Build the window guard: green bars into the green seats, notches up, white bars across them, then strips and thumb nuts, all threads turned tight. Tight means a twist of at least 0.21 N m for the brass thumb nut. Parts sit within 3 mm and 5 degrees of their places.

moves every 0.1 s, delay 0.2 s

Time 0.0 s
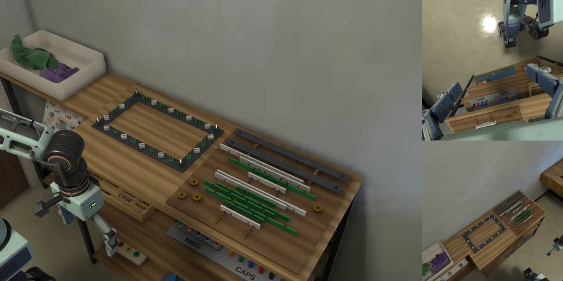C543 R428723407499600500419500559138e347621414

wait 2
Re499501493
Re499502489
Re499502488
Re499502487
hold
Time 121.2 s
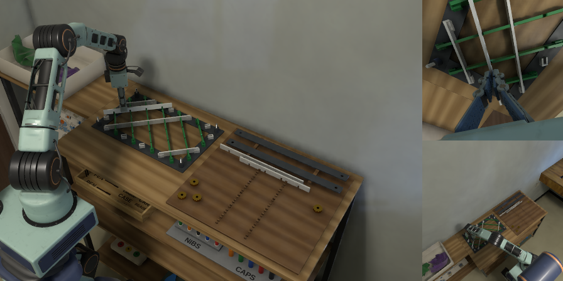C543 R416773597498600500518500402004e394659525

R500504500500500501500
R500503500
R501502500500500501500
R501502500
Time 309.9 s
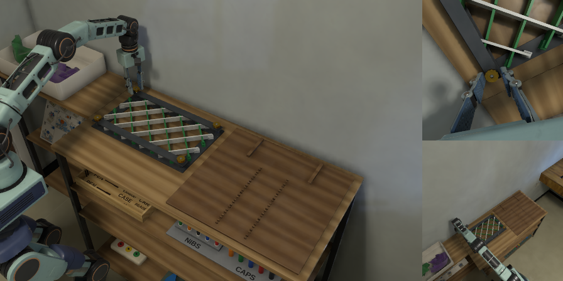C543 R424774630499600499440499420038e383681557

R500500500501447500500
R500500500500450500500
R500500500500470500500
R500500500500490500500
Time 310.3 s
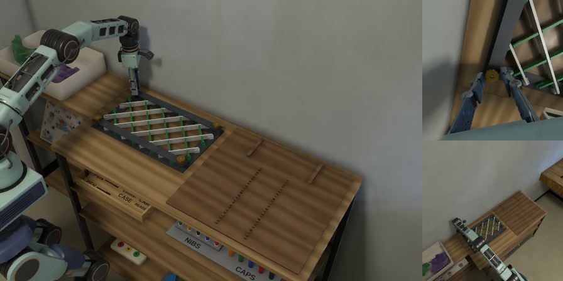C543 R424774630499600500516500401038e385681555

R500500500500498500500
hold
hold
R500500500500523500462
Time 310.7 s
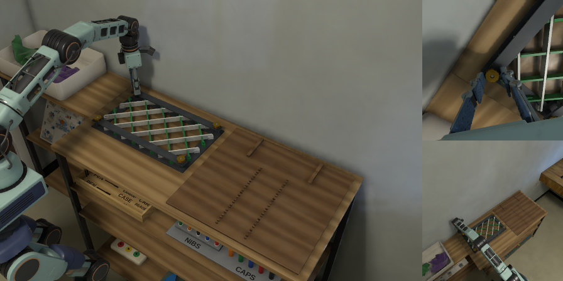C543 R424773630499600499534500406038e386681555

R500500500500545500500
R500500500500552500500
R500500500500553500500
R500500499500553500500e490499506
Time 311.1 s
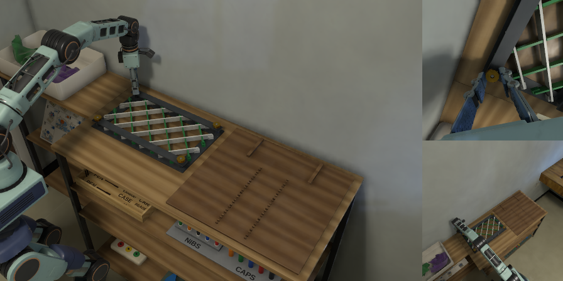C543 R424774630499600499491499400029e384681556

R500500499499554500500
R500500499499553500500
R499500499499554500500
R499500499499554500500
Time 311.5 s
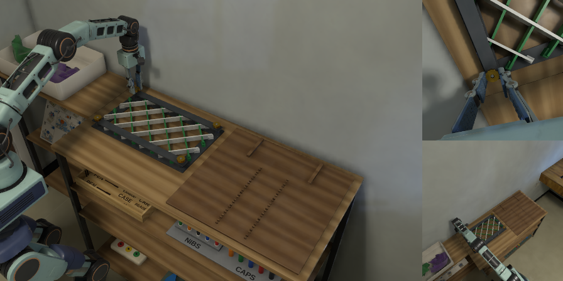C543 R424774631499600500423499436028e381681558

R499500498499553500500
R499500498500553500500
R498500498500553500500
R498500498499554501500
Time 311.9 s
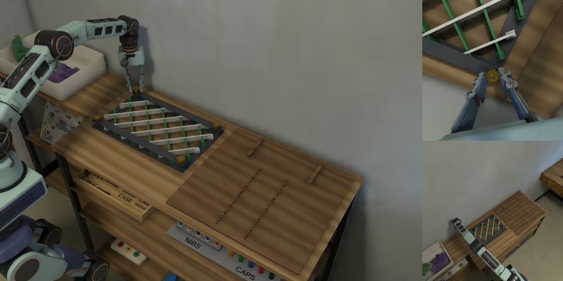C543 R424774631500600500401500511028e378681559

R497500499499553501500
R497500499499552501500
R497500499500552501500
R497500499500553501500
